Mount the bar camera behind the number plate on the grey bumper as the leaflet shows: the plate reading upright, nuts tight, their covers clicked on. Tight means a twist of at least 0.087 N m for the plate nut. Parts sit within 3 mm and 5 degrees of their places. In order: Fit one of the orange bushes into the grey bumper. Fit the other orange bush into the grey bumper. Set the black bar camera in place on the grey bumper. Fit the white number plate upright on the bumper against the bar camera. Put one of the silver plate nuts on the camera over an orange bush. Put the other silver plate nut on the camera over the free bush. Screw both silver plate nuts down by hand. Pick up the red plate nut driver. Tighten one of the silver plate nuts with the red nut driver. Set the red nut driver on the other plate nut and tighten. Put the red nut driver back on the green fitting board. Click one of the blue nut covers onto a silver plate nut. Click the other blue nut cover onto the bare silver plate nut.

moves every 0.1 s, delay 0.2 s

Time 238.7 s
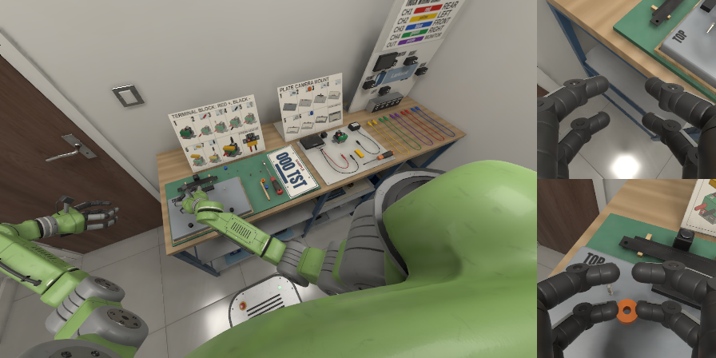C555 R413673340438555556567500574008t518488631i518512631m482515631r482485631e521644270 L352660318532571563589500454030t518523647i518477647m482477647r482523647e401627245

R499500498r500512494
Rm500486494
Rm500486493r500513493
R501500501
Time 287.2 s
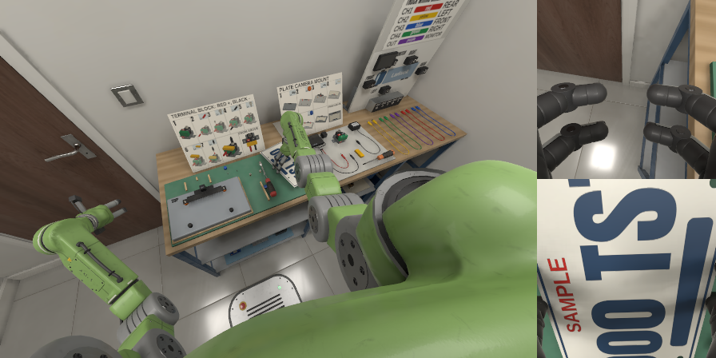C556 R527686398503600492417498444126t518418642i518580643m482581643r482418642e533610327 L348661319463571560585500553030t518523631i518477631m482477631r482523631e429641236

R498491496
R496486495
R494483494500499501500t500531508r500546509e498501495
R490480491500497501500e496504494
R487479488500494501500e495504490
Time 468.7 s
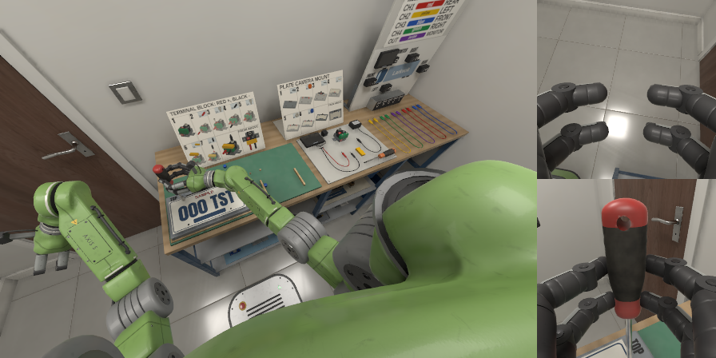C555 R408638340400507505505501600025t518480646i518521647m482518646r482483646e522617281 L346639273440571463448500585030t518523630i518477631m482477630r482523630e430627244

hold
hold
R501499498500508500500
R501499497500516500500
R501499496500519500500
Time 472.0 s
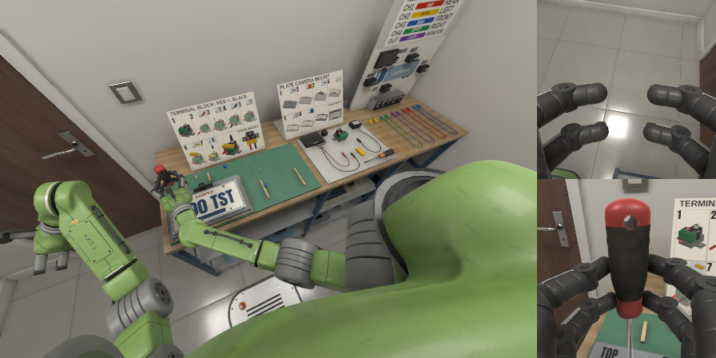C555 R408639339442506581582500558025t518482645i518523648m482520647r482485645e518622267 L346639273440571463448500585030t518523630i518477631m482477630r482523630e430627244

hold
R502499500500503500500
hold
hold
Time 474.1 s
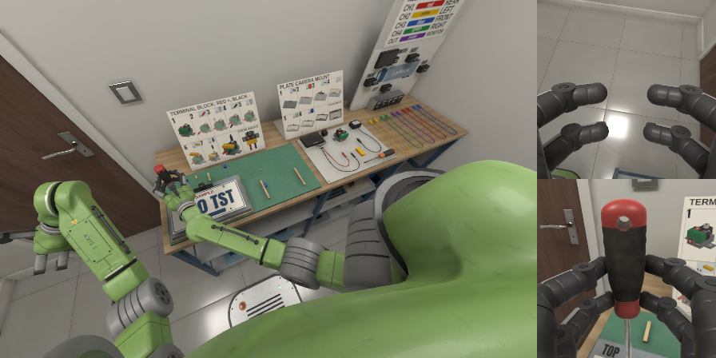C555 R409638340434507575575501566025t518479647i518520647m482517645r482483647e522622267 L346639273440571463448500585030t518523630i518477631m482477630r482523630e431627244

R506485501502497501500
R511484503502492501500t501528487i500461479m500465481r500537478
R519484505502487501500
R524484508502483501500
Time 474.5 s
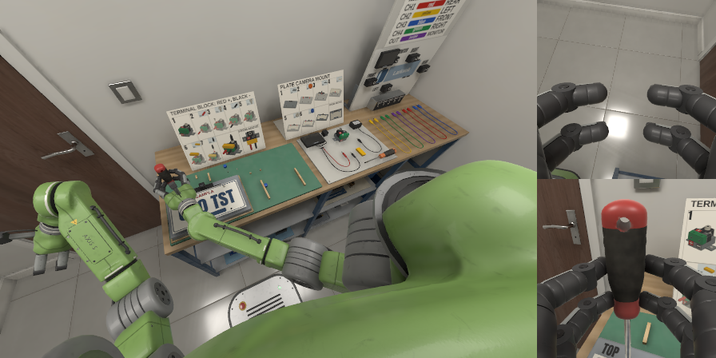C556 R410637339431507572573501569025t518479647i518520646m482517645r482482647e524621266 L347639273440571463448500585030t518523630i518477631m482477630r482523630e431627243

R527496508502481500500
R524493510502481500500e514492501
R524497511501480499500
R527499513499476498500
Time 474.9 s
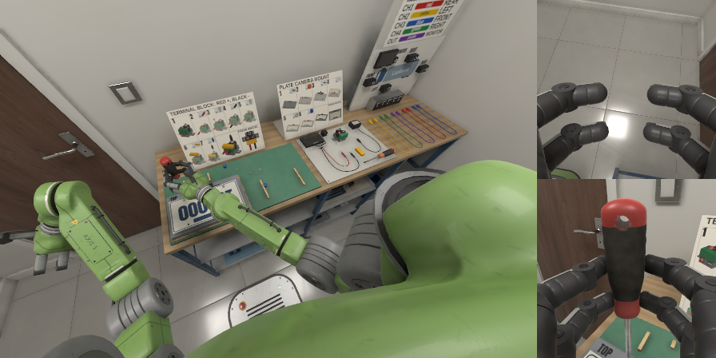C555 R417631343416503554554500584025t518480647i518520647m482517646r482483647e531617266 L346639273440571463448500585030t518523630i518477631m482477630r482523630e430627244

R532498514499472499500
R536500516499470500500
R537506517500469500500
R535510517500470500500
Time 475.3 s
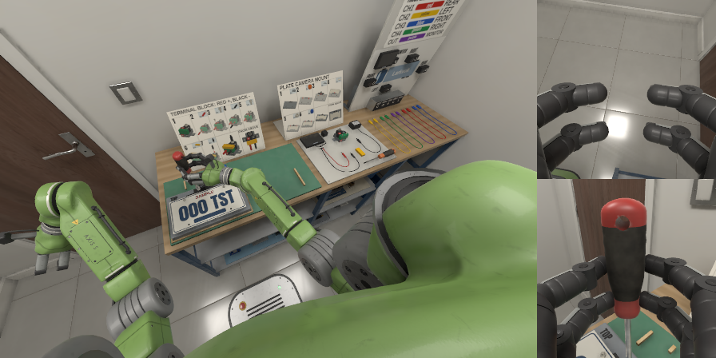C555 R428629348403505523523499597025t518480647i518520647m482517646r482483646e534616269 L346640273440571463448500585030t518523630i518477631m482477630r482523630e431628244

R531511517500473499500
R527511514499476499500
R523509511499479499500
R519507508500482500500m500464480
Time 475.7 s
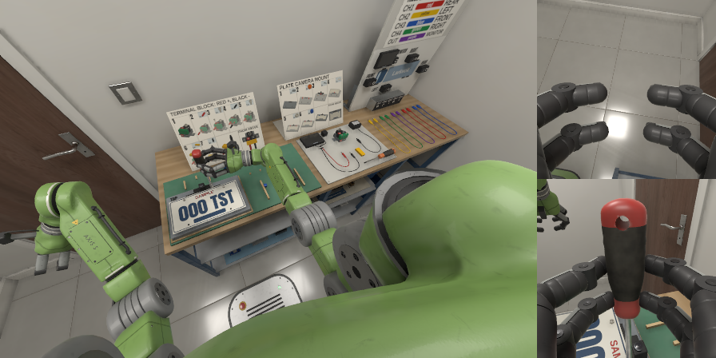C555 R441632353401505484483498599025t518480647i518520647m482517646r482483646e529616289 L346640273440571463448500585030t518523630i518477631m482477630r482523630e430628243

R517505507500485500500
R513504505500488499500
R509503504500491499500
R505501501
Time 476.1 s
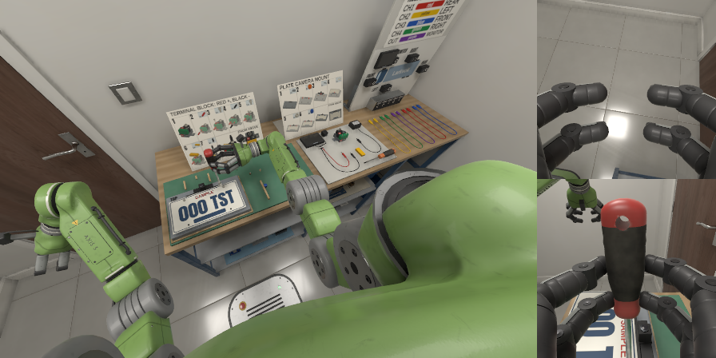C556 R449635357408504460460498592025t518480647i518520647m482517646r482483646e527612308 L346640273440571463448500585030t518523630i518477631m482477630r482523630e430628243

Re498511506 Le498505503
R501499498500499500500
Rr500536480e498513503
R501499499500499500500
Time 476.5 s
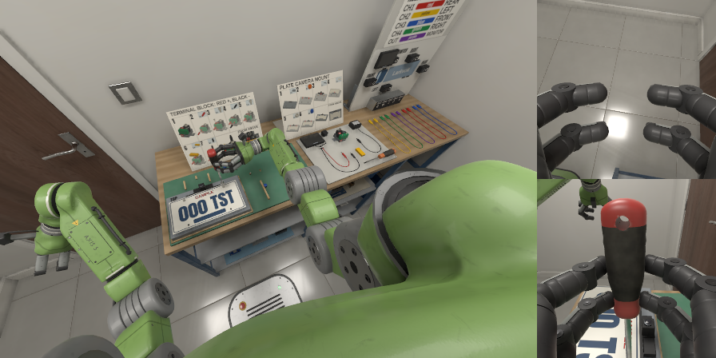C556 R450636357411505455455499589025t518480647i518520647m482517646r482483646e526609314 L346640273440571463448500585030t518523630i518477631m482477630r482523630e430628243

R501500499500499499500
hold
Re499512500
hold
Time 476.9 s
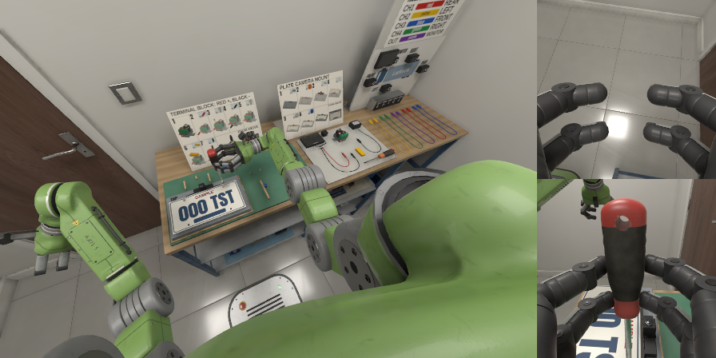C556 R450636357412505453453499588025t518480647i518520647m482517646r482483647e526609315 L346640273440571463448500585030t518523630i518477631m482477630r482523630e430629244

Re499510500
Re500509500 Le499499501
hold
hold
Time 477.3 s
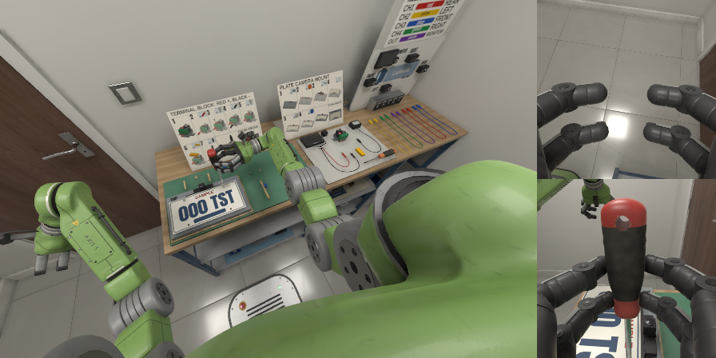C555 R450636357412505453453499588025t518480647i518520647m482517646r482483647e526610315 L346640273440571463448500585030t518523630i518477631m482477630r482523630e430629244

R498498500500495500500
R496498501499491500500
R497499501499492500500
R499502500
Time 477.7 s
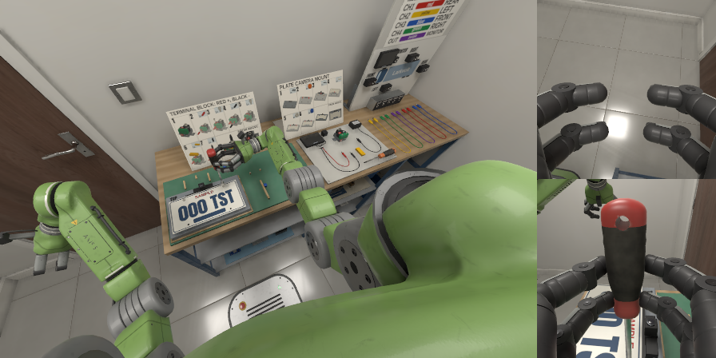C555 R450635358414505449449499586025t518480647i518520647m482517646r482483647e525611317 L346639273440571463448500585030t518523630i518477631m482477630r482523630e430628244

hold
hold
hold
hold
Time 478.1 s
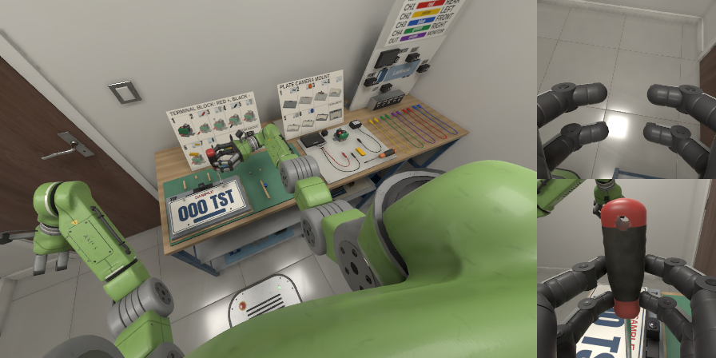C556 R449636357417505445445500584025t518480647i518520647m482517646r482483647e523607322 L346639273440571463448500585030t518523630i518477631m482477630r482523630e430628243

R501499499
hold
hold
R502500499
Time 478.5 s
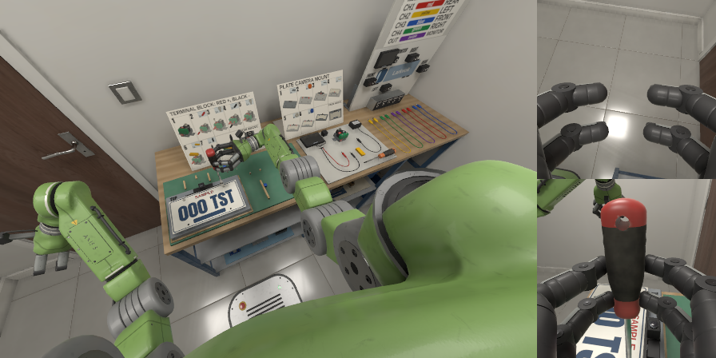C555 R449636358416505445445500584025t518480647i518520647m482517646r482483647e523607322 L346639273440571463448500585030t518523630i518477631m482477630r482523630e430628244

R502501499i501461478m501464479r501536480
R502502499
R501502499
R501502499
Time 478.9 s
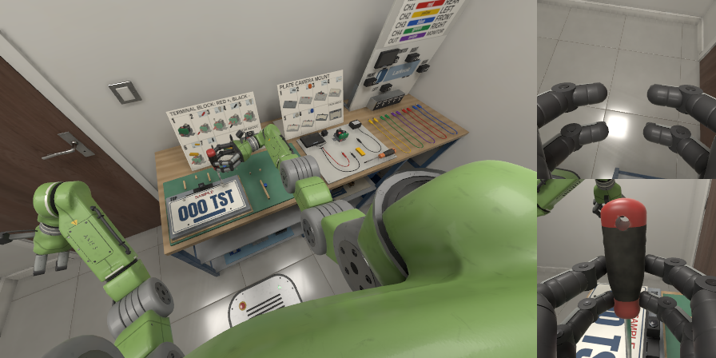C556 R449637358416505445445500584025t518480647i518520647m482517645r482483647e523607322 L346639273440571463448500585030t518523630i518477631m482477630r482523630e430628243

R501502499
R501503498
R501503498
hold
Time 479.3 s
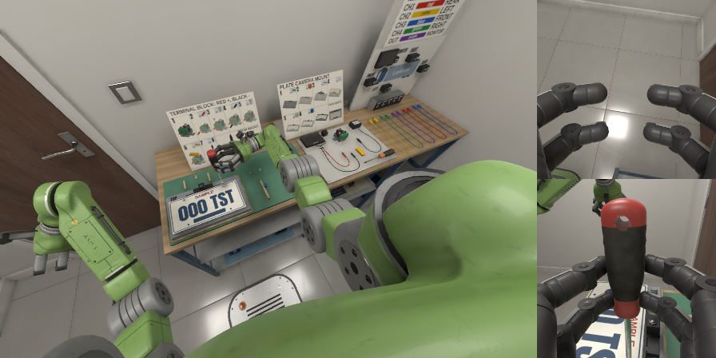C556 R450638358416505445445500584025t518480647i518520647m482517645r482483647e523607323 L346639273440571463448500585030t518523630i518477631m482477630r482523630e430628243

Re502518494
hold
hold
R501500498
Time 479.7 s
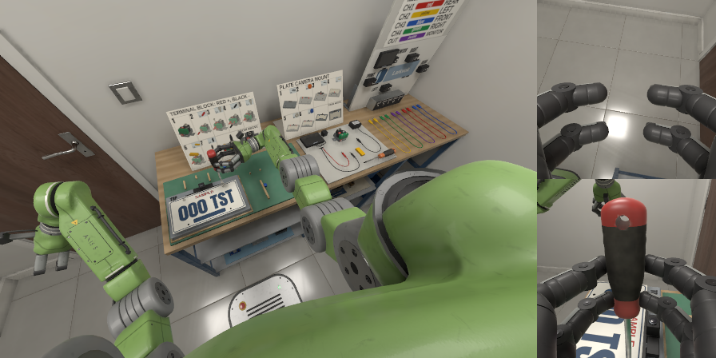C555 R449638358416505445445500584025t519480647i518520647m482517645r482483647e522607324 L346639273440571463448500585030t518523630i518477631m482477630r482523630e430628244

R501497497
R501496497
R501495498
R501497498
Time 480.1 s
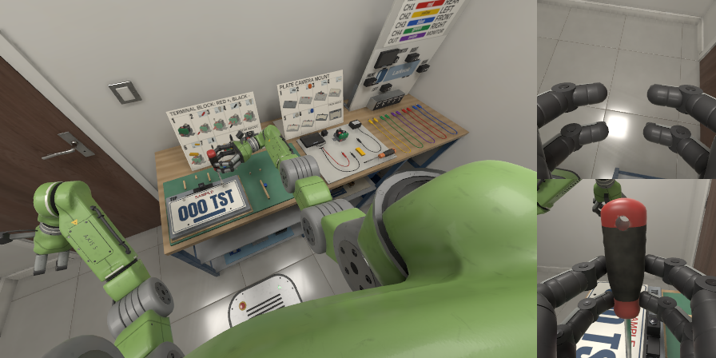C556 R449638358416505445445500584025t518480647i518520647m482517645r482483647e523607323 L346639273440571463448500585030t518523630i518477631m482477630r482523630e430628243

R501499498i501461479m501464479r501536481
R501501498
R501502499
R501503499
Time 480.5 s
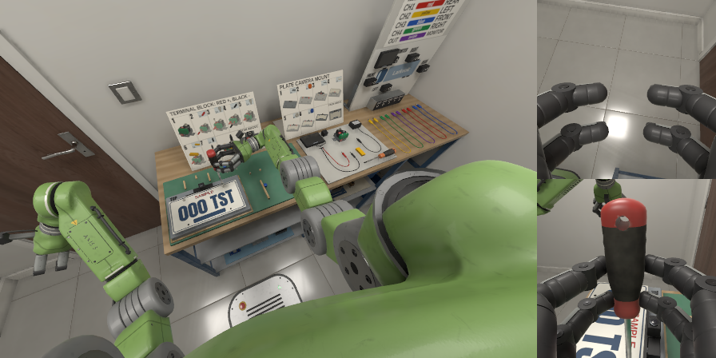C556 R449637358416505445445500584025t518480647i518520647m482517645r482483647e523607322 L346639273440571463448500585030t518523630i518477631m482477630r482523630e430628243

R501503499t500528486i501461478m501464478r501536480
R501503498i501461478m501464478r501536480
Ri501461478m501464478r501536480e502518494
Ri501461479m501464479r501536481
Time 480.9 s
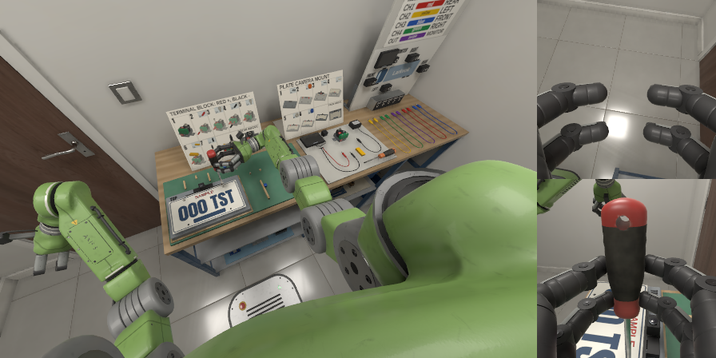C555 R450639358417505445445500584025t518479647i518520646m482517645r482483647e523607323 L346639273440571463448500585030t518523630i518477631m482477630r482523630e430628244

Ri501461479m501464479r501536481
Ri501461479m501464479r501536481
Ri501461478m501464478r501536480e502517494
R500498497i501461478m501464478r501536480
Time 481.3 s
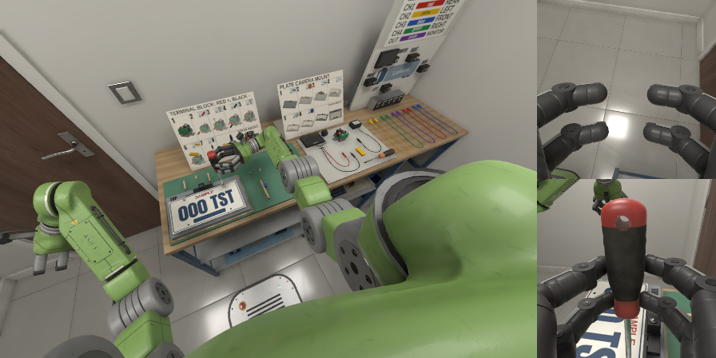C556 R450639358416505445445500584025t518480646i518520647m482517645r482483647e523608322 L346639273440571463448500585030t518523630i518477631m482477630r482523630e430628243

Ri501461479m501464479r501536481e501518492
R500499497i501461479m501464479r501536481
Ri501461479m501464479r501536481
Ri501461479m501464479r501536481
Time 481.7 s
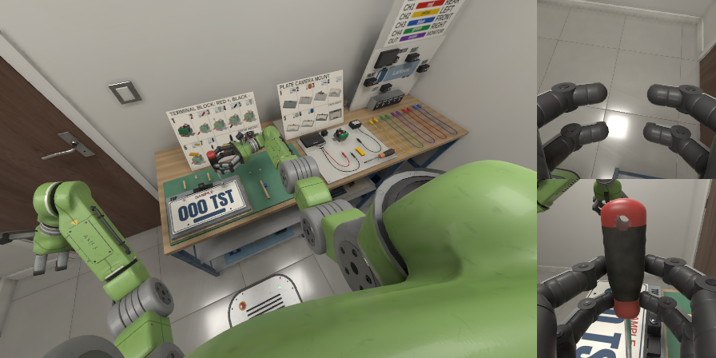C556 R449639357416505445445500584025t518480647i518520647m482517645r482483647e523608322 L346639273440571463448500585030t518523630i518477631m482477630r482523630e430628243

Ri501461479m501464479r501535481
R501499498500504500500i501461479m501464479r501535481
R501499497500510500500i501461479m501464479r501535481e510523474
R502499496500516500500i501461478m501464478r501536481
R502499495500518501500i501461478m501464478r501536481
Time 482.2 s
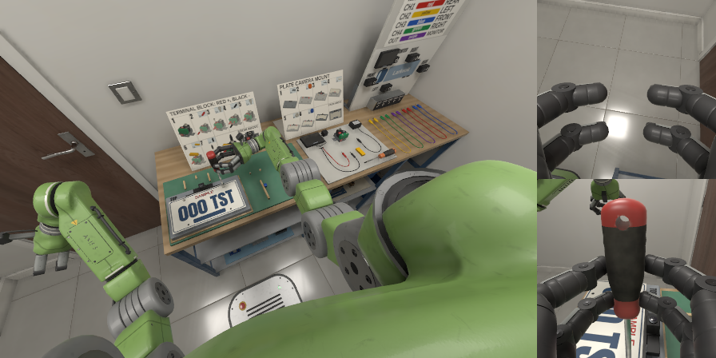C556 R449639357415506448448500586025t518480647i518520647m482517645r482483647e523609320 L346639273440571463448500585030t518523630i518477631m482477630r482523630e430628243

R502499495500518501500i501461478m501464478r501535481
R501499496499518501500i501461478m501464478r501535481
R501499497499519501500i501461478m501464478r502535481
R501499497499519501500i501461479m501464479r502535482
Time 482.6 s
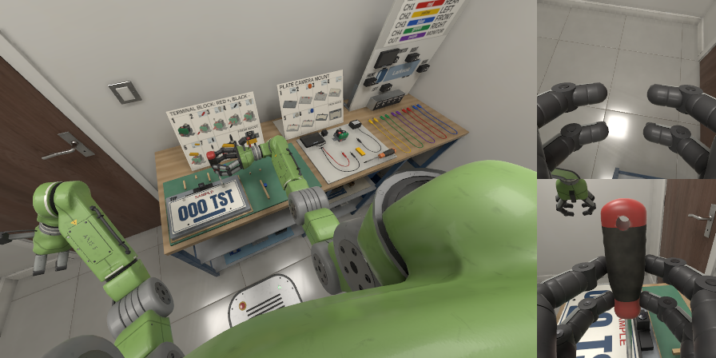C555 R449639357405506471471500596025t518480646i518520647m482517645r482483646e529620304 L346639273440571463448500585030t518523630i518477631m482477630r482523630e430628244

R501499496500519501500t500527487i501461478m501463478r502535482
R500498496500519501500i501460478m501463478r502534483
R500498496500520501500i501459476m501462477r502532483
R500498497500520501500i501459477m501462477r502532484
